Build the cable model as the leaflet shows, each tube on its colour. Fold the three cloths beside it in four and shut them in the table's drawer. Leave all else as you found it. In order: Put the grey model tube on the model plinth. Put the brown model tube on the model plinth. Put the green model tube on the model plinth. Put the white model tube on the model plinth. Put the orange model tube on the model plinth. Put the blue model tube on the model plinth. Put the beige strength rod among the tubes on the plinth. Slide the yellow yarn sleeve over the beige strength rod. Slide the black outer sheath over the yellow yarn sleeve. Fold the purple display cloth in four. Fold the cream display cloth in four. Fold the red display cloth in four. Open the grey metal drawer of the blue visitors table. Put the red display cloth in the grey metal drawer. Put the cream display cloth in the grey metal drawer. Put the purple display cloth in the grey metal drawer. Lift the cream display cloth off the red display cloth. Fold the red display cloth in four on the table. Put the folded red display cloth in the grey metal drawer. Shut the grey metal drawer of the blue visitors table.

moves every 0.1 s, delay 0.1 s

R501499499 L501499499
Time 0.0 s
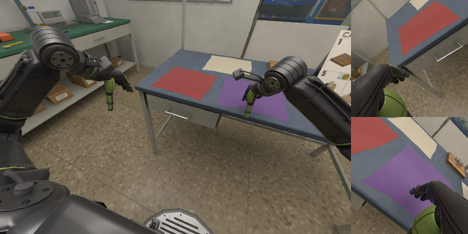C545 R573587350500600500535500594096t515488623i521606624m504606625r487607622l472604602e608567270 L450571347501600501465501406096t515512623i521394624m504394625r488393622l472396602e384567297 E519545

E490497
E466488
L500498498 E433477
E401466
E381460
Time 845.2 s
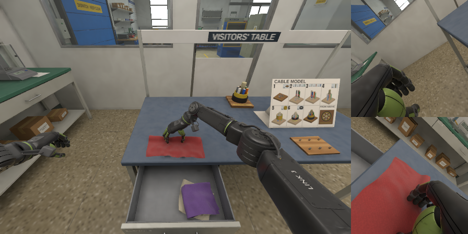C536 R499630373499600501400499503065t515507624i521586625m504587625r488587622l473588610e558572310 L387604338495595531514531406025t515473624i521433625m504433625r487432621l473430609e365555229 E500536

R501499499i500501500
Rm500500501
Ri499501500
hold
hold
hold
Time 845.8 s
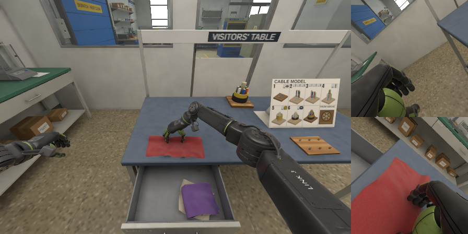C536 R499630373499600501400499502065t515507624i520587625m504587625r488587622l473588610e558572310 L387604338495595531514531406025t515473624i521433625m504433625r487432621l473430609e365555229 E500536

Ri501500500
R501500499
R501501499
hold
R501502498t500502500r500496500l500497500
R502502499t500508500i500497500m500498500r500495500l500495500
Rt501516500i499493500m500496500l499496499
R503502499t501523497i499488499m500493499r499497500
Rt501523496i499487499m500492499r499496500l499499498
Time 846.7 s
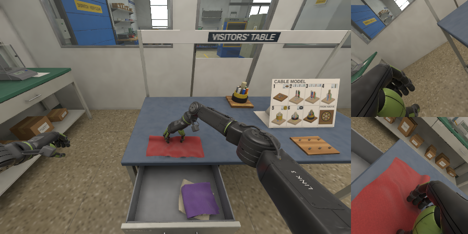C536 R500630373499600501400499503048t515519624i521580625m504583625r488582622l473581610e558572310 L387604338495595531514531406025t515473624i521433625m504433625r487432621l473430609e365555229 E500536

R503502498t501518496i500489498m500491499r500493500l500495499
Rt500506499i500493499m500493500r500493500l500494500
R504501499t500496501i500498500m500497500r500496500l500497500
R504501499t499488503i500503501m500500501r500500499
R504501499500500501500t499484503i501505501m500502501r500502500l500502500
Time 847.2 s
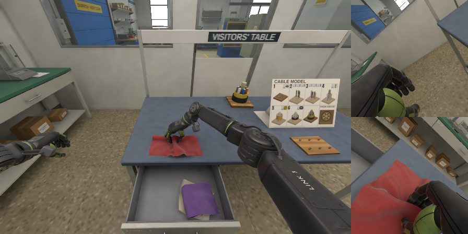C536 R500630373499600501400499502026t516532621i520571624m504574624r487575622l472577609e559572310 L387604338495595531514531406025t515473624i521433625m504433625r487432621l473430609e365555229 E500536

Rt499490502i501502501m500500501r500500499l500499500
R503502499t500493502i501501501m500499501r500499500l500499500
R503502499t500496501i500501500r500495500l500496500
R504503499t501506500i500497500m500498500r500495500l500495500
R504503499t501516497i499492499m500496499
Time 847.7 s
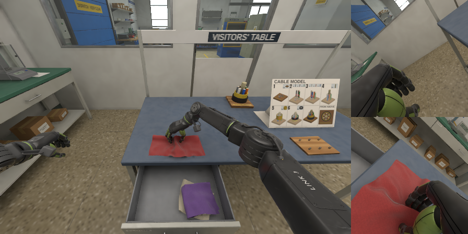C536 R501630373498600501400498503036t515524624i521574625m504574625r487572621l472574609e560572310 L387604338495595531514531406025t515473624i521433625m504433625r487432621l473430609e365555229 E500536

R504502499t502521494i499488498m500494498r500498500
Rt501519495i499489498m500494499r500497500l500497500
R502501499t501509498m500495500r500496500l500496500
R502500499t499498501i500498500r500495500l500496500
Rt499493503i501501501r500495500l500496500
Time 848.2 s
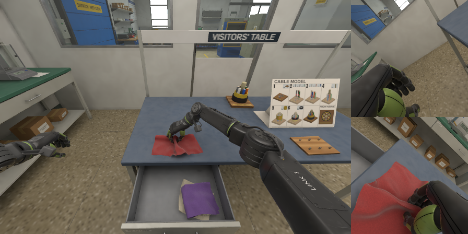C536 R502630373498600501400498502006t517544619i520562623m504566624r487567621l472569609e561572310 L387604338495595531514531406025t515473624i521433625m504433625r487432621l473430609e365555229 E500536

Rt499492503r500496500l500496500
Rt499492503i500503501m500501501
Rr500498500
Rt500495502i500503501
hold
Rt500496502l500499500
Rt500496501r500499500
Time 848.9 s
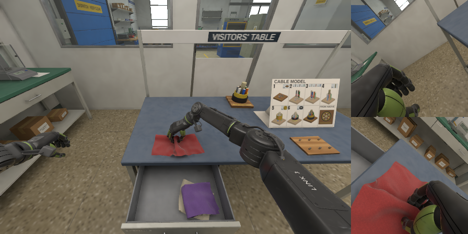C536 R502630373498600501400498503016t515535623i521565625m504567625r487562621l472564609e561572310 L387604338495595531514531406025t515473624i521433625m504433625r487432621l473430609e365555229 E500536

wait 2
R503501499500500501500t500496501r500502500l500502500
R504501499t500499500r500501500l501500500
R504501499t501507498i500496499m500498499
R504501499500500501500t501514495i500492498m500496499l500499500
R504500499t502517494i500490498m500495499
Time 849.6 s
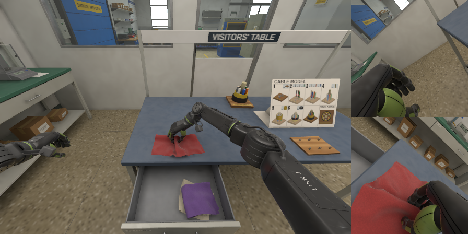C536 R503630373497600501400497503009t516540621i521562624m504565624r487563621l473564609e562573309 L387604338495595531514531406025t515473624i521433625m504433625r487432621l473430609e365555229 E500536

R503500499500500501500i500493498r500499500
R502500499t501509497i500494498m500497499r500498500l500499500
R502500498500500501500t501509497m500497499r500497500l500498500
R503500498i499493498
R503501499500500501500t501509496
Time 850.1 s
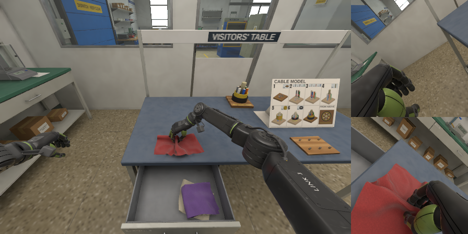C536 R504630373495600501400495503000t516546620i521560624m504561623r487561622l472562609e563573309 L387604338495595531514531406025t515473624i521433625m504433625r487432621l473430609e365555229 E500536

R503501499m500497500r500498500l500499500
Rt501509496i500492498
hold
Rt501510496i500491498r500498500l500499500
Rm501497499
R502501499t501511496
Ri500490497m500496499r500498499l500499500
Rt501512495m500496499
Rr500498499l500499500
hold
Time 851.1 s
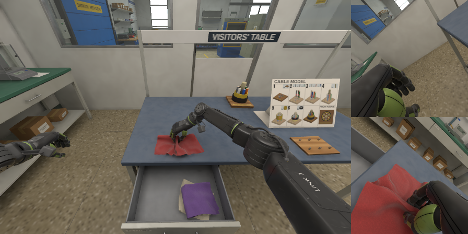C536 R504630373495600501400495503000t516545621i522560625m504560624r487559622l472559609e564573309 L387604338495595531514531406025t515473624i521433625m504433625r487432621l473430609e365555229 E500536

R501499499r501498500
hold
R502500499l501499500
R502499499500500501500
R502498499
R501496499m500496498
R500493499
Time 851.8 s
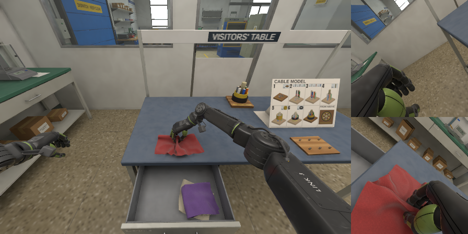C536 R505629373494600500400494503000t516545621i522560625m504560624r488558622l473558609e564573309 L387604338495595531514531406025t515473624i521433625m504433625r487432621l473430609e365555229 E500536

R500490499i499489496r500498499
R501489499
R501488499
R501487499
R501484499
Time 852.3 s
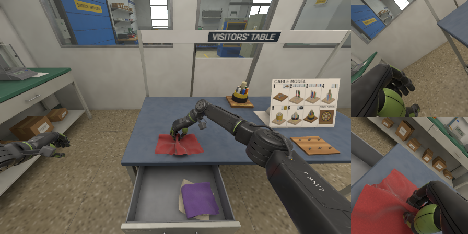C536 R505624373494600501400494502000t516545621i521560625m504560624r488558622l473558609e565571309 L387604338495595531514531406025t515473624i521433625m504433625r487432621l473430609e365554229 E500536

R501480498
R501477498500501500500
R501476498
R500476498499500500500
R500476498
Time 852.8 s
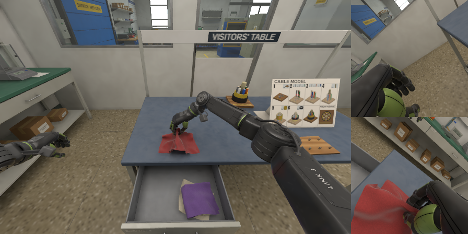C536 R505613372494600500400494503000t516545621i521560625m504560624r488558622l473558609e568565310 L387604338495595531514531406025t515473624i521433625m504433625r487432621l473430609e365555229 E500536

R500476497e502486500
R501476496500500501500e505485500
R501476496
R501477496500500501500
R500477496500500502500
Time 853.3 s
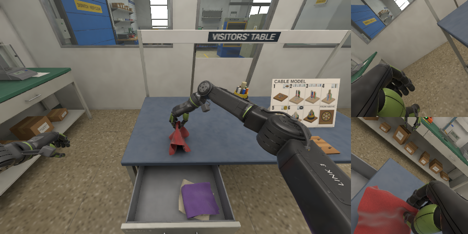C536 R504601371493600500400493503000t516545621i521560625m504560624r488558622l473558609e570559310 L387604338495595531514531406025t515473624i521433625m504433625r487432621l473430609e365555229 E500536

R500477495
R500476495500500501500
R501476495500500501500
R501478495500500502500
R500480496
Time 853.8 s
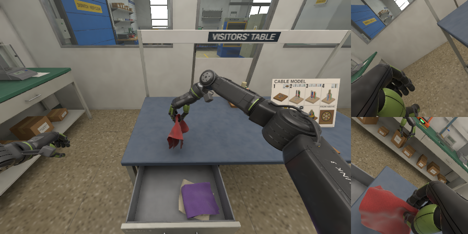C536 R504589369491600500400491503000t516545621i521560625m504560624r488558622l473558609e572554309 L387604338495595531514531406025t515473624i521433625m504433625r487432621l473430609e365555229 E500536

R500483497500500501500
R500486497
R501489497
R501491497500500501500
hold
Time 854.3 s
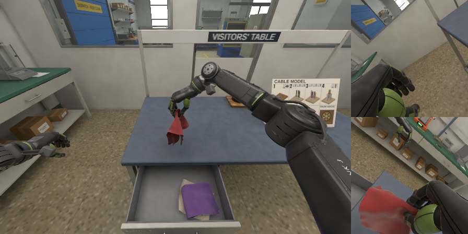C536 R504582368490599500401490503000t516545621i521560625m504560624r488558622l473558609e573551309 L387604338495595531514531406025t515473624i521433625m504433625r487432621l473430609e365554229 E500536

R501497499
hold
hold
hold
hold
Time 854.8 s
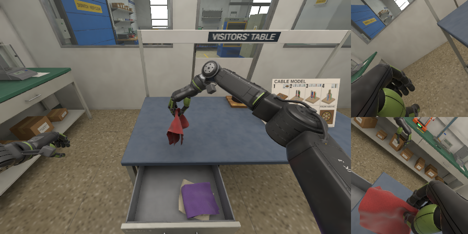C536 R504582368489599500401489503000t516545621i521560625m504560624r488558622l473558609e573551309 L387604338495595531514531406025t515473624i521433625m504433625r487432621l473430609e365554229 E500536

hold
hold
hold
hold
hold
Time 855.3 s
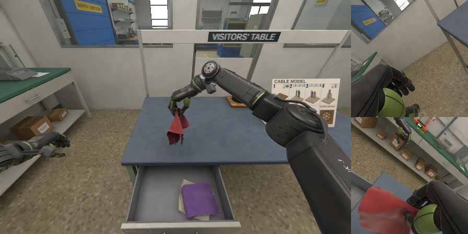C536 R504582368489599500401489503000t516545621i521560625m504560624r488558622l473558609e572551309 L387604338495595531514531406025t515473624i521433625m504433625r487432621l473430609e365554229 E500536

hold
hold
hold
hold
hold
E500506
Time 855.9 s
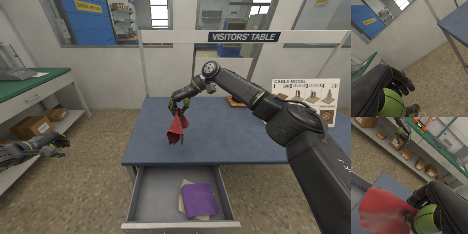C536 R504582368489599500401489503000t516545621i521560625m504560624r488558622l473558609e572551309 L387604338495595531514531406025t515473624i521433625m504433625r487432621l473430609e365554229 E500536

E500526
E500550
E500563
E500555
hold
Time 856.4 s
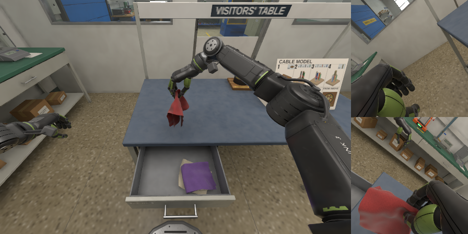C547 R504578370489599500401489503000t516545621i521560625m504560624r488558622l473558609e572547311 L387600340495595531514531406025t515473624i521433625m504433625r487432621l473430609e365550231 E500547

hold
hold
hold
hold
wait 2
R498499496
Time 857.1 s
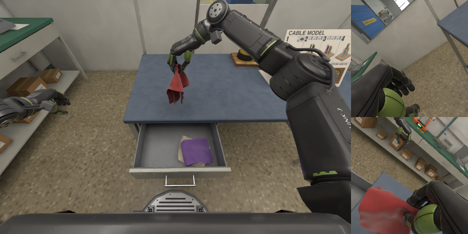C552 R504576371489599500401489503000t516545621i521560625m504560624r488558622l473558609e572545312 L387598341495595531514531406025t515473624i521433625m504433625r487432621l473430609e365549232 E500552

R494500493e501496500
R489500490e501497499
R486500488500500501500
R481501485
R478500483501500502500
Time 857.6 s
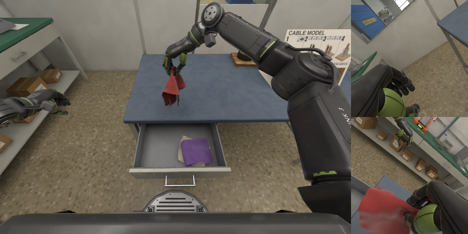C552 R497577366489599500401489503000t516545621i521560625m504560624r488557622l473558609e573545312 L387598341495595531514531406025t515473624i521433625m504433625r487432621l473430609e365549232 E500552

R476501481501499502500
R477501481500499502500
R476501481
R476501481500500502500e493498502
R476501481
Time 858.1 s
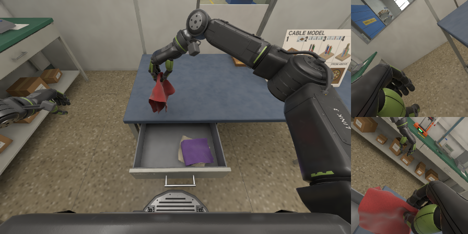C552 R483578357486599500401486502000t516545621i521560625m504560624r488557622l473558609e571546312 L387598341495595531515531406025t515473624i521433625m504433625r487432621l473430609e365549232 E500552

R476500481500500502500
R476500481
R477501481500499501500
R477502481500499502500
R477503481e490499501
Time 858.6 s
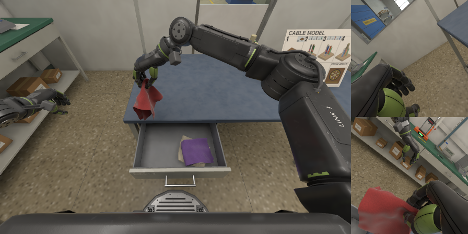C552 R469579347483599500401483501000t516545621i521560625m504560624r488557622l473558609e566546313 L387598341495595531514531406025t515473624i521433625m504433625r487432621l473430609e365549232 E500552

R477504481501500502500e489496501
R477504481501500502500
R478506479500500502500
R479506480500500503500
R479508480500500503500
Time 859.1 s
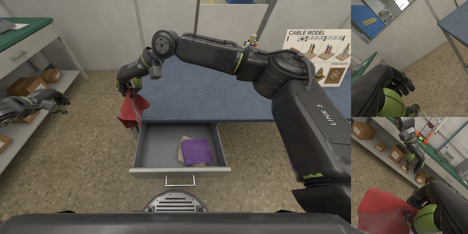C552 R457582337480598500402480501000t516545621i521560625m504560624r488557622l473558609e561545314 L387598341495595531514531406025t515473624i521433625m504433625r487432621l473430609e365549232 E500552

R479508481500500503500
R479507480500500503500
R479507480
R479508479500500502500e483498500
R479508481500500503500e483499500
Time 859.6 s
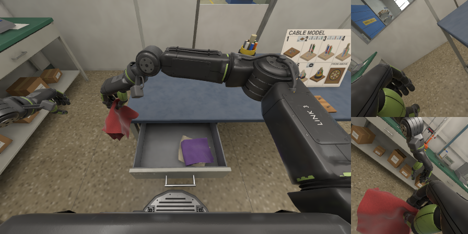C552 R444587327476597500403476501000t516545621i521560625m504560624r488557622l473558609e554546314 L387598341495595531515531406025t515473624i521433625m504433625r487432621l473430609e365549232 E500552

R481512482501500503500e485502500 Le501499500
R483516483501500503500e487505499
R488522487500500503500e489515500
R492524491500500503500e492526500
R497528495500500503500e497538498 Le501500500
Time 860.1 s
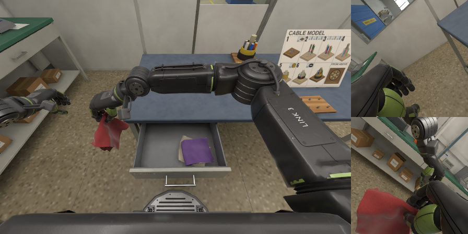C552 R436597320471596501404471501000t516545621i521560625m504560624r488557622l473558609e548552314 L387597341495595531515531406025t515473624i521433625m504433625r487432621l473430609e366549232 E500552

R500530497e500538497
R501528499500500503500e500526497
R502531499e501524496
R501526499501500502500e499520496
R501523499e499516496
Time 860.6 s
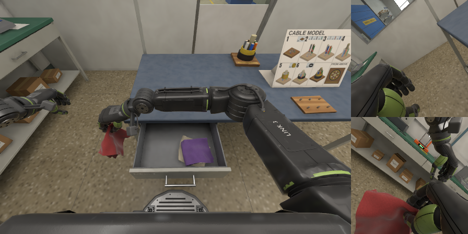C552 R435613320468595501405468501000t516545621i521560625m504560624r488557622l473558609e549568312 L387598341495595531514531406025t515473624i521433625m504433625r487432621l473430609e365549232 E500552

R501519499500500501500e499513497
R501515499500500501500
R501511499500500501500
R502507499500500501500
R502503499
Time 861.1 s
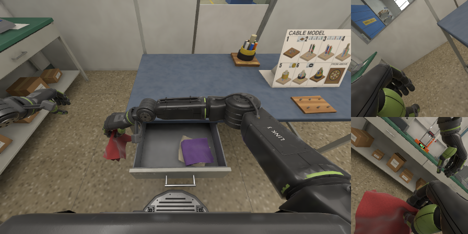C552 R435621320466594500406466501000t516545621i521560625m504560624r488557622l473558609e549573311 L387598341495595531514531406025t515473624i521433625m504433625r487432621l473430609e365549232 E500552

hold
hold
hold
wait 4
R503499500
R506500500
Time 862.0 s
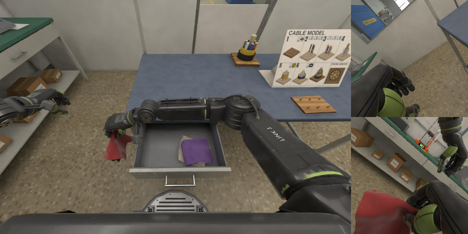C552 R435622320466594501406466501000t516545621i521560625m504560624r488557622l473558609e549573311 L387598341495595531514531406025t515473624i521433625m504433625r487432621l473430609e365549232 E500552

R509500499
R511500499500500501500
R514500499
R517501500500500501500
R518501500
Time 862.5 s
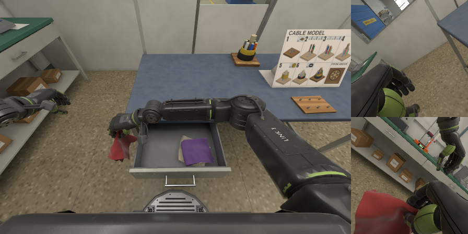C552 R441622320465594501406465501000t516545621i521560625m504560624r488557622l473558609e556574311 L387598341495595531514531406025t515473624i521433625m504433625r487432621l473430609e365549232 E500552

R518501500500500501500
R517501500500500501500
R517502499e514499499
R518503499500500501500
R517503500
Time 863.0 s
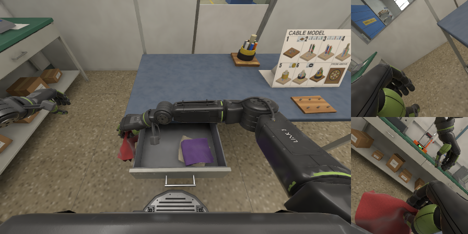C552 R450624320464593501407464501000t516545621i521560625m504560624r488557622l473558609e565575310 L387598341495595531514531406025t515473624i521433625m504433625r487432621l473430609e365549232 E500552

R517505500499500501500
R517506500
R516507499500500501500
R515507500500500502500
R515508500
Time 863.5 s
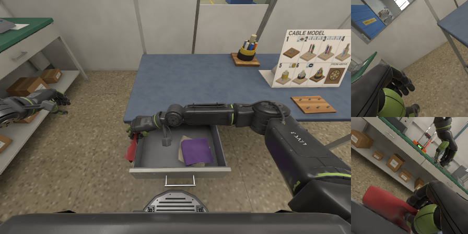C552 R458627320462592501408462501000t516545621i521560625m504560624r488558622l473558609e573579307 L387598341495595531514531406025t515473624i521433625m504433625r487432621l473430609e365549232 E500552

R515509500500500501500
R514510499
R513511499500500501500
R512511500
R512512500
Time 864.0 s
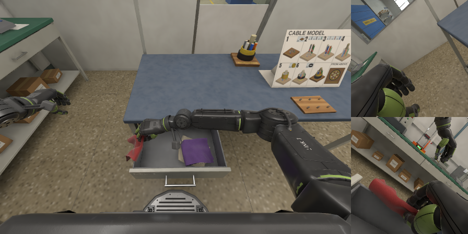C552 R465633321460592500408460502000t516545621i521560625m504560624r488558622l473558609e579584303 L387598341495595531514531406025t515473624i521433625m504433625r487432621l473430609e365549232 E500552

R511513500
R510514500500500499500
R509514500
R508514500501500499500
R508514500
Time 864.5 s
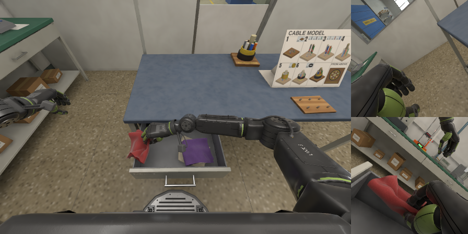C552 R470641321461592500408461502000t516545621i521560625m504560624r488558622l473558609e581589300 L387598341495595531514531406025t515473624i521433625m504433625r487432621l473430609e365549232 E500552

R508514500500500499500e501506496
R508512500e501505497
R506510500
R505509500
R505507499500500499500
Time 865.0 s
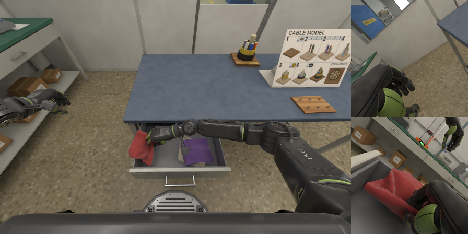C552 R474648321462592500408462502000t516545621i521560625m504560624r488558622l473558609e582593297 L387598341495595531514531406025t515473624i521433625m504433625r487432621l473430609e365549232 E500552

R504505499
R503503500
R502502500
hold
hold
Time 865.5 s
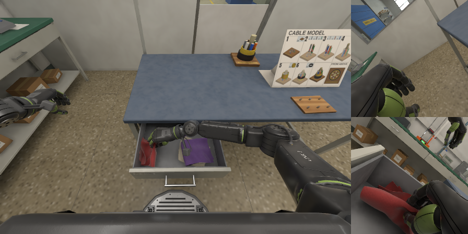C552 R475650321463593500407463502000t516545621i521560625m504560624r488558622l473558609e582594296 L387598341495595531514531406025t515473624i521433625m504433625r487432621l473430609e365549232 E500552

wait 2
R502499499
R503500499
R505501500500500499500
R507501500500500498500
R509501500501500497500
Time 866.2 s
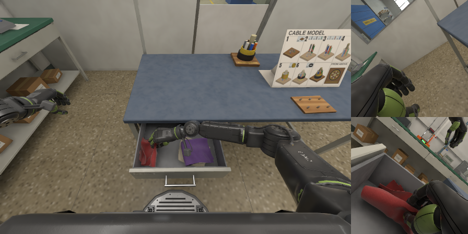C552 R477651322464593500407464502000t516545621i521560625m504560624r488558622l473558609e583593296 L387598341495595531514531406025t515473624i521433625m504433625r487432621l473430609e365549232 E500552

R510503499501499497500
R510503500500499498500
R510503500500500498500
R511502500500500497500
R511502500500500497500
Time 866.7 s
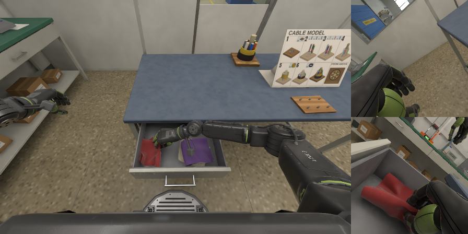C552 R482653322469595501405469501000t516545621i521560625m504560624r488558622l473558609e586591296 L387598341495595531514531406025t515473624i521433625m504433625r487432621l473430609e365549232 E500552

R511502500500500497500
R510502499500500497500
R510502499500500497500e504493502
R511502499500500497500e504493502
R511501500500500497500e504494501
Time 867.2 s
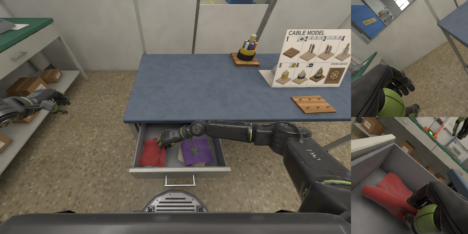C552 R488655322474597501403474501000t516545621i521560625m504560624r488558622l473558609e588589296 L387598341495595531514531406025t515473624i521433625m504433625r487432621l473430609e365549232 E500552

R511501500500500497500e504495500
R511501499500500497500e505495500
R511501499500500497500e504495501
R510500499500500497500
R508499500500500498500
